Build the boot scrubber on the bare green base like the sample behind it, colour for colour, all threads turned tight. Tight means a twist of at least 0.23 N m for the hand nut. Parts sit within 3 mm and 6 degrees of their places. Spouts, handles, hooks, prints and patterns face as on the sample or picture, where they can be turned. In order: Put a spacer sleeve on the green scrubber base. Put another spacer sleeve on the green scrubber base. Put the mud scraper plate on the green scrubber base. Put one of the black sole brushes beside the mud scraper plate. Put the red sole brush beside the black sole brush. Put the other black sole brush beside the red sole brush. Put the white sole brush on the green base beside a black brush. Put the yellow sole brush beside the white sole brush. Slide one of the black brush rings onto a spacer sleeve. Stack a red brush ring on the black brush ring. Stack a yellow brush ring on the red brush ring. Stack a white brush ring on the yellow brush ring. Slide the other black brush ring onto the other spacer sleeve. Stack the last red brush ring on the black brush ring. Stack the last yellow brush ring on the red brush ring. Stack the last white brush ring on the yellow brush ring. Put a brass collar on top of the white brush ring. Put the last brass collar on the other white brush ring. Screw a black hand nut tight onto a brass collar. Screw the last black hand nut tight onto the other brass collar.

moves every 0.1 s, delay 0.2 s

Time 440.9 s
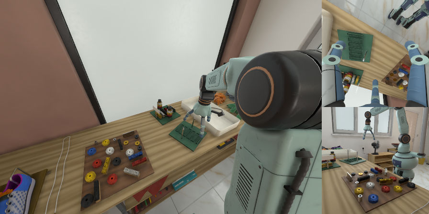C536 R555614364500600501410501456142t500418647i571541647m429541647e544521283

hold
R500496500
R500488501e500489500
R499480502501500500500e501478501
R499477503e501472502
R499483501e502475503
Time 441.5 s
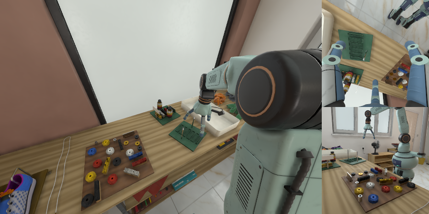C536 R554612365500600502410501456142t500418647i571541647m429541647e544522284

R501489498499500500500e501481503
R501498497
R501503498
hold
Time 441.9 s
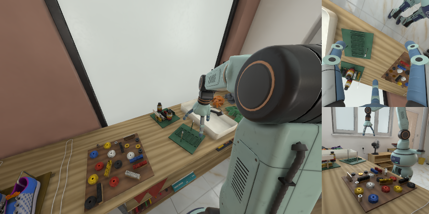C536 R554615365500600501410501456142t500418647i571541647m429541647e544520284

hold
hold
B502501500
B509504501
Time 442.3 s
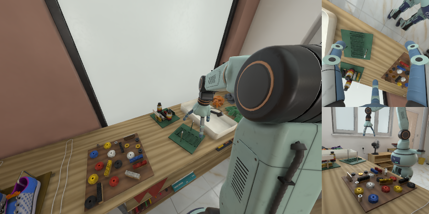C536 R554615365500600501410501456142t500418647i571541647m429541647e544519285

B521510501
B533517502
B543522503
B550525504
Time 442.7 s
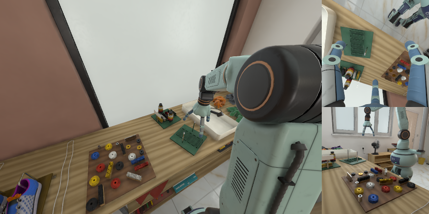C535 R554615365499600502410500456142t500418647i571541647m429541647e544520285

B554527504
B553527504
B549525503
B541521503
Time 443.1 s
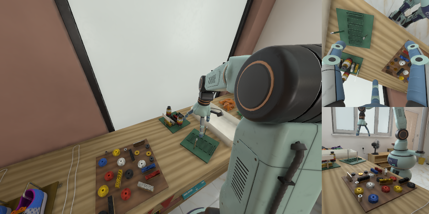C536 R554615365500600501410500456142t500418647i571541647m429541647e547519283

B531516502
B519509501
hold
hold
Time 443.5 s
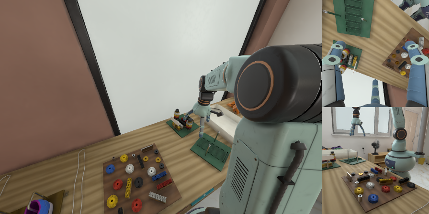C536 R554615365500600501410501456142t500418647i571541647m429541647e546519284

hold
hold
hold
R499500501
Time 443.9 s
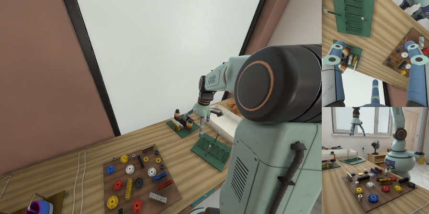C536 R554615365500600501410500456142t500418647i571541647m429541647e544519285

hold
hold
hold
hold
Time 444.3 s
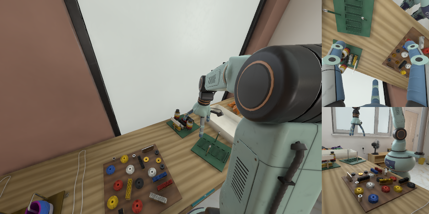C536 R554615365500600501410500456142t500418647i571541647m429541647e544519285

R491505500t500507500i494497500m506497500
R481509499t500512500i490494500m510494500
R474512498t500511500i490494500m510494500
R472513498t500509499i491495499m509495499
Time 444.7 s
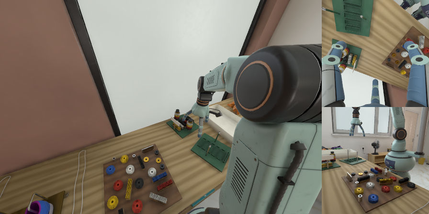C536 R552616365500600501410500456140t500422647i567539647m433539647e544519285

R472513498t500506500i491495500m509495500
R472513498t500505500i490495500m510495500
R472514498t500505500i490494500m510494500
R471514499t500507500i490494500m510494500
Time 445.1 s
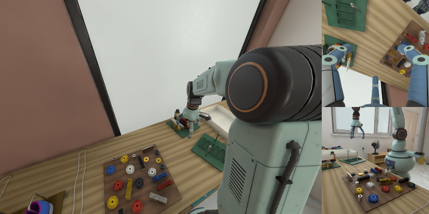C536 R540622364500600501410501456113t500434647i555532647m445532647e541520286

R472513499t500508500i490494500m510494500
R472513498t500508500i490494500m510494500
R472514498t500508500i490494500m510494500
R472514498t500508500i490494500m510494500
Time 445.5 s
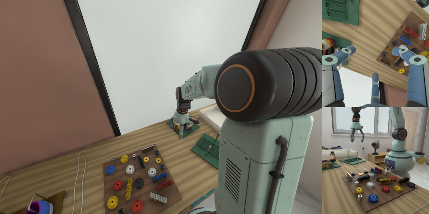C536 R527628363500600501410501456089t500442647i543525647m457525647e538521289

R472513498t500509500i489494500m511494500
R472513498t500511500i489494500m511494500
R472513499499500500500t500512500i489494500m511494500
R472514499t500512500i494496500m506496500
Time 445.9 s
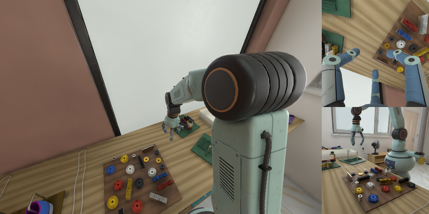C536 R515634363500600501410500456064t500453647i531518647m469518647e534523292

R472514499t500512500i495497500m505497500
R472513498t500513500i496498500m504498500
R472513498t500504499i494497498m506497498
R472513498t500514495i480489491m520489491
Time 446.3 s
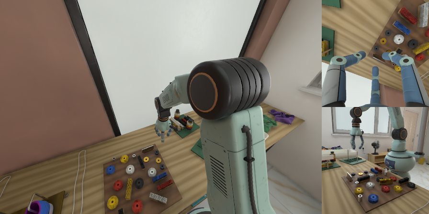C536 R502640362500600500410500456041t500468647i523513647m477513647e529526297

R471514498t500505499i494496498m506497498
R471514498t500514495i487492493m513492493
R472514498t500497502i511506504m489506504
R472513499
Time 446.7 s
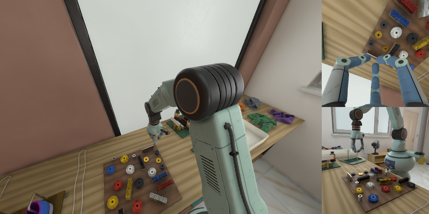C536 R490646361500600500410500456015t500479644i511506643m489507643e523529301

R472514499
R471514499i505503502m495503502
R472514498t500499501
R473514498
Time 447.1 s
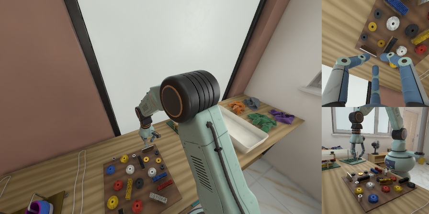C536 R477652361500600500410500456030t500476646i520511646m480512646e515534304

R472515498
R473515498
R473516499
R473517499
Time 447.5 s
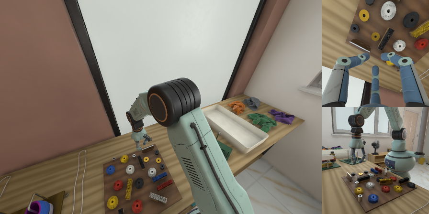C536 R465658360500600500410500456032t500476647i521512646m479512646e508540308

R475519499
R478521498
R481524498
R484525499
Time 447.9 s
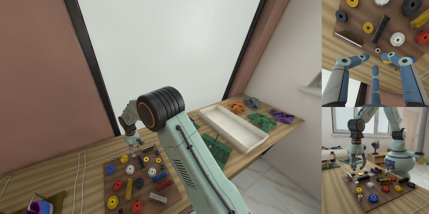C536 R454666359500600500410500456032t500476647i521512646m479512646e500547310

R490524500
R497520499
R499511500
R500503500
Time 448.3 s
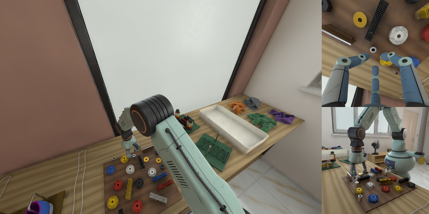C536 R448676359500600500410500456032t500476647i521512646m479512646e494555313

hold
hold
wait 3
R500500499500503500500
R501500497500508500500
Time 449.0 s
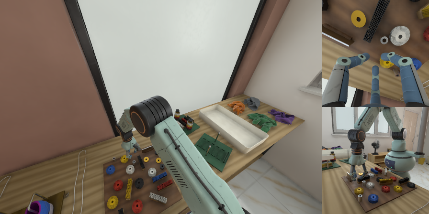C536 R448678359500600500410500456032t500476647i521512646m479512646e493557314

R502501495500513499500
R503501494500517499500
R503501494500518500500
R503500494500518500500t500501500i499500500m501499500
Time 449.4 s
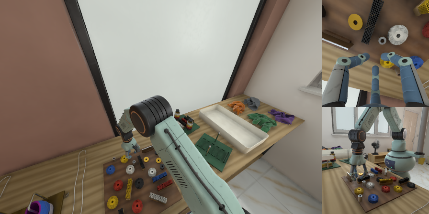C536 R448678358500600500406500467032t500476647i521512646m479512646e493556314

R503500494500519500500i500500501m500499500
R503501493500519500500
R503501494500518500500
R503501494500519500500m500501500
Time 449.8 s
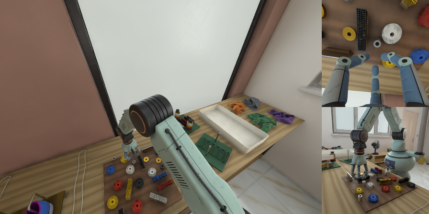C536 R450678355500600500400500495031t500476647i520512647m480512646e493554313

R503501494500519500500i500500499
R503501493500519500500
R503500493500519499500
R502500494500519499500
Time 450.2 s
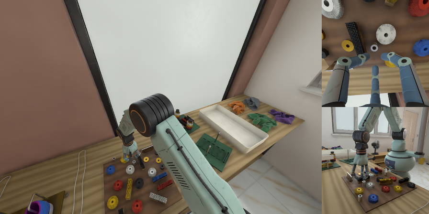C536 R451679352500600500403500523031t500477647i521512647m480512646e494553312

R503501494500518500500
R503501494500517500500m500499500
R502500496500513500500
R501500497500509500500
